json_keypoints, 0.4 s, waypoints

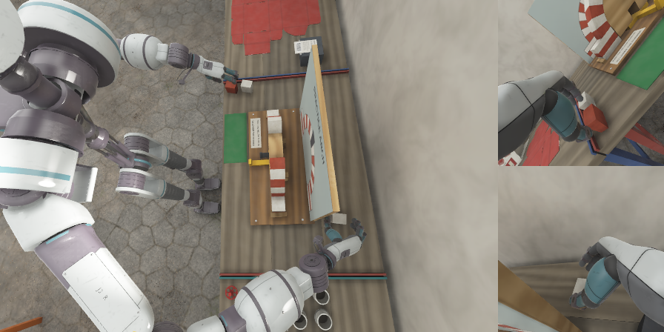R 803 -284 116, 10 70 -71, 99 -15 -1, 74, tips 21 11 153, 30 105 155, 5 105 154. L 348 420 95, 30 24 -92, -93 27 -24, 67, tips 22 -14 153, 30 -102 155, 6 -102 155. Base. Camera 557 -330 1024, -10 30 -95, 99 -2 -11
{"right": {"points": [790.7, -368.2, 201.5, 756.4, -277.6, 116.6, 849.0, -291.4, 116.0], "thumb": [21.2, 11.0, 153.4], "index": [30.1, 105.3, 154.8], "middle": [5.3, 104.8, 154.5]}, "left": {"points": [311.1, 391.8, 205.5, 307.0, 431.7, 84.3, 388.2, 408.5, 105.2], "thumb": [21.6, -14.3, 153.5], "index": [30.1, -101.5, 154.8], "middle": [5.7, -101.9, 154.6]}, "base": [0.0, 0.0, 0.000]}

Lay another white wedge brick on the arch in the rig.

{"right": {"points": [802.3, -349.1, 184.0, 767.9, -262.2, 95.3, 860.9, -276.6, 95.0], "thumb": [21.3, 10.9, 153.4], "index": [30.1, 106.3, 154.8], "middle": [5.4, 104.9, 154.5]}, "left": {"points": [310.6, 391.9, 205.4, 306.5, 431.7, 84.1, 388.0, 408.4, 105.1], "thumb": [21.7, -14.0, 153.5], "index": [30.1, -101.8, 154.8], "middle": [5.7, -101.9, 153.9]}, "base": [0.1, 0.1, 0.000]}
